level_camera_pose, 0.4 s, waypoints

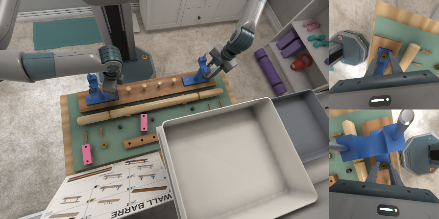R -177 705 304, -17 98 -5, 9 7 99, 36. L 316 703 435, -17 98 -4, 62 7 -78, 36. Base. Camera 772, 11 95 30, 99 -11 0
R456676326483598495509507599036 L579676359483598496562507422036 B500500500

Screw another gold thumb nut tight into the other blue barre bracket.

R456676326483598495417488554036 L579676359484599496598517514036
